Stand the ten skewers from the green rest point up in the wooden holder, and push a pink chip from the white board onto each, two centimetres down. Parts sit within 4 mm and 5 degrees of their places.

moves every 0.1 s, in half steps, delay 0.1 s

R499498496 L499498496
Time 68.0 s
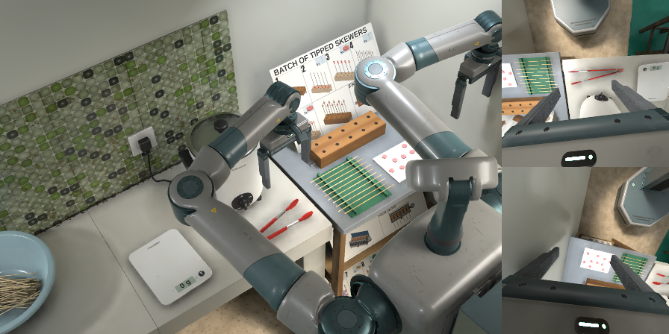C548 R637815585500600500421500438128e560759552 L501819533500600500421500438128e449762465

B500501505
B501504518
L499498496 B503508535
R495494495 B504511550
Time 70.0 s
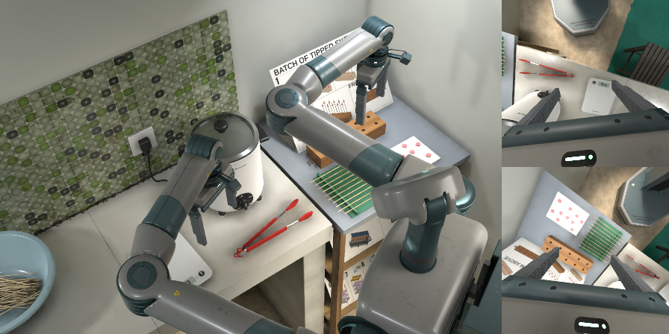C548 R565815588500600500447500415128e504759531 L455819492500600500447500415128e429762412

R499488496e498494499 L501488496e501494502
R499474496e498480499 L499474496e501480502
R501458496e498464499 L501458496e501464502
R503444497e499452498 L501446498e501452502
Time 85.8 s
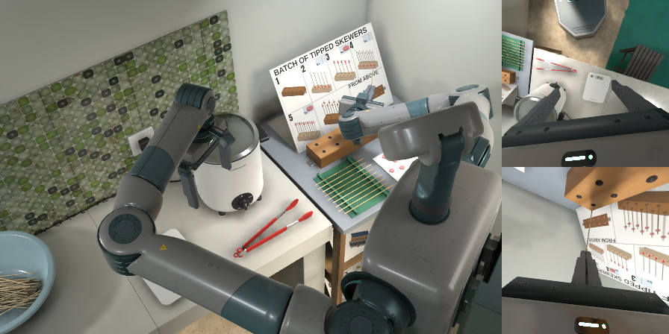C548 R574839639535526590407500537001e626788556 L455782492500600500447500415128e429725411

hold
hold
R501502498
R499506498
R499514498
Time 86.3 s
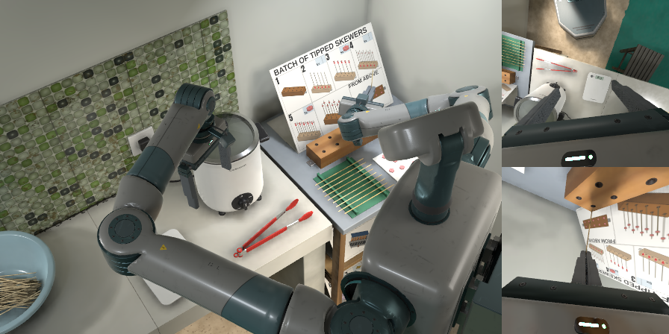C548 R574840639535526590407500537001e626789556 L455782492500600500447500415128e429725411

R499520498
R499528498
R501534498
R501540498
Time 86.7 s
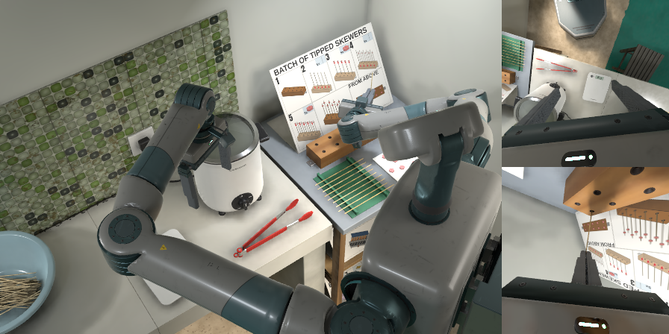C548 R574844639535526590407500537002e625791555 L455782492500600500447500415128e429725411

R501538498
R501532496500498500500
R501520496
hold
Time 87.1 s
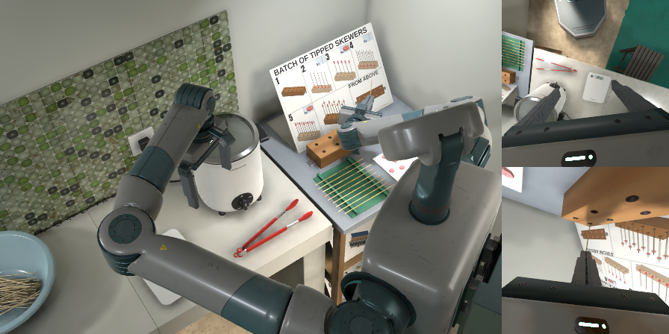C548 R574851639535526590407500537002e623796553 L455782492500600500447500415128e429725411

R499502498
hold
hold
hold
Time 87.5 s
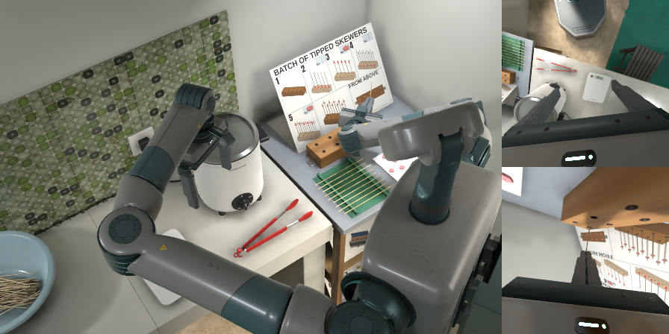C548 R574852639535526590407500536001e623796552 L455782492500600500447500415128e429725411

R501498498500500500510
R501498496500500500507
hold
hold
hold
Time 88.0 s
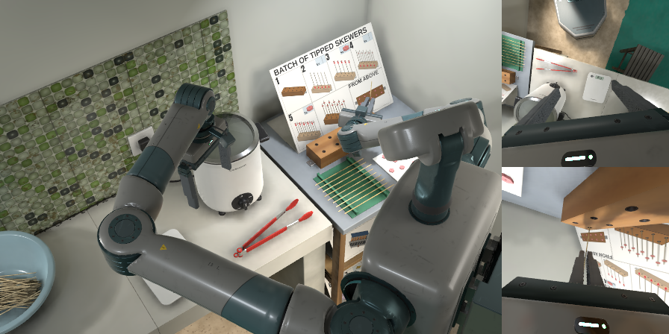C548 R574852639535526590407500536007e623796552 L455782492500600500447500415128e429725411

hold
R498494492
R496492485
R490492470497502503500e494500502
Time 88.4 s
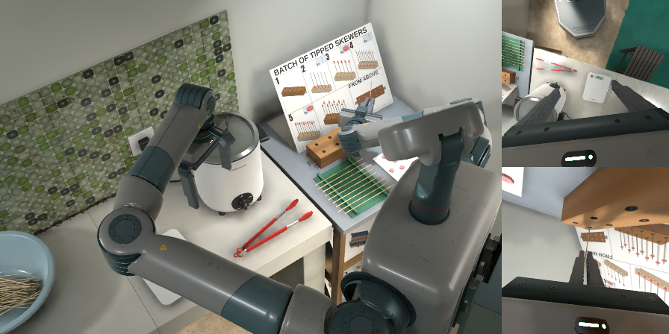C548 R574852639535526590407500536007e623796552 L455782492500600500447500415128e429725411

R484494457490506509500e495498504
R476500442480510518500
R471508431470514525500
R466518422458516534500
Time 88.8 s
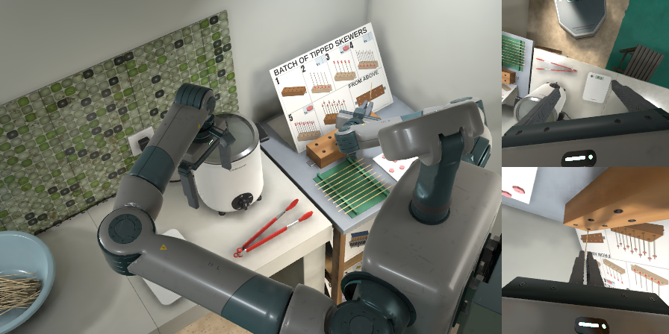C548 R571852633536532588408497538007e623796553 L455782492500600500447500415128e429725411

R463524417450520543500
R460530414442524547500e502498499
R457532412441524549500
R457532412439524550500
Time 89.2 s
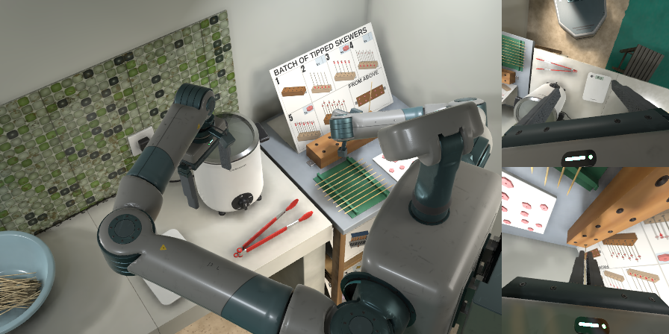C548 R565856619533563570414489550007e624796552 L455782492500600500447500415128e429725411

R457534412439524550500
R458536414439524550500
R456538417439524550500
R457540419439524550500
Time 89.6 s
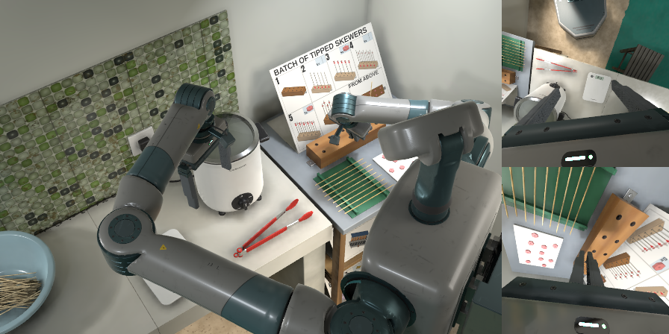C548 R558862604518590538427487567007e626797551 L455782492500600500447500415128e429725411

R455540421441524549500e509532473
R460536430446522544500
R465532439454518537500
R473524455464514528500
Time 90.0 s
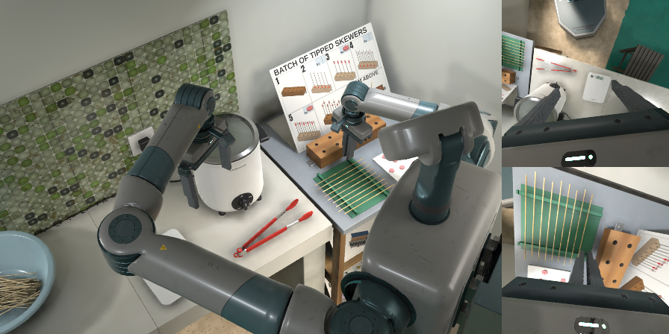C548 R550870591493600503440494580007e628802546 L455782492500600500447500415128e429725411

R481516468477510521500
R491508482487506512500
hold
hold
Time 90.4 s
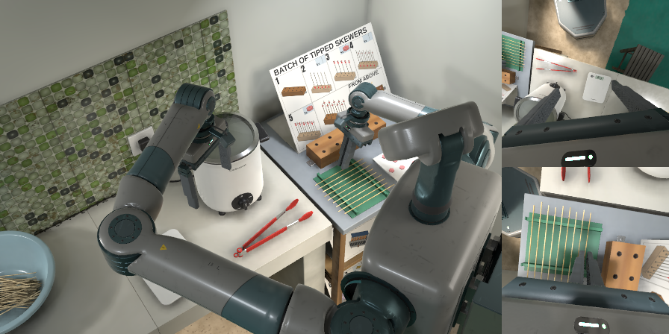C548 R546874585479597487446500584007e628806542 L455782492500600500447500415128e429725411

hold
R499502498
R499510498
R499518498
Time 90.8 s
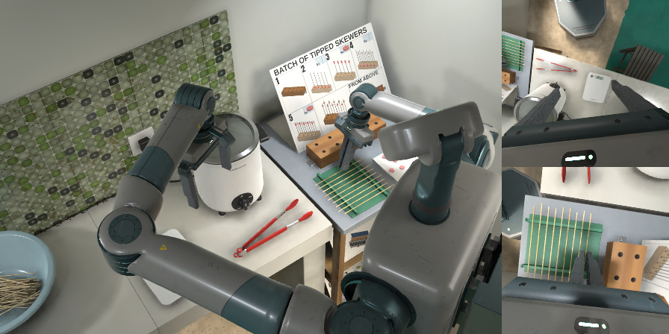C548 R546874585478597486447500585007e628807542 L455782492500600500447500415128e429725411

R501524498
R501522498
R499516498
R499508498
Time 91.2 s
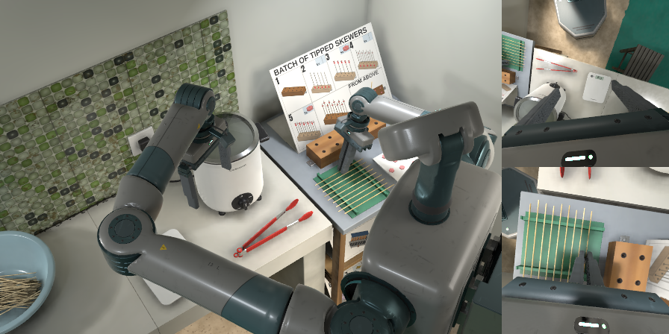C548 R546878585478597486447500585007e627808541 L455782492500600500447500415128e429725411

hold
hold
R501498498500500500493
hold
